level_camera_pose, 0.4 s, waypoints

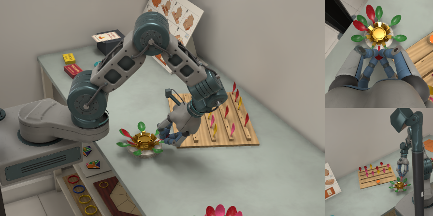R 30 1003 1438, -50 82 28, 85 41 34, 9, tips 0 -14 156, 13 0 156, 0 14 156, -14 0 156. Base. Camera 1085, 1 53 85, 100 -1 0
R507751609450582528585541534009t500500500i500500500m500500500r500500500 B500500500

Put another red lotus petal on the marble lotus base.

R507751610450582528585541534000t500502499i496500498m500494497r506500497
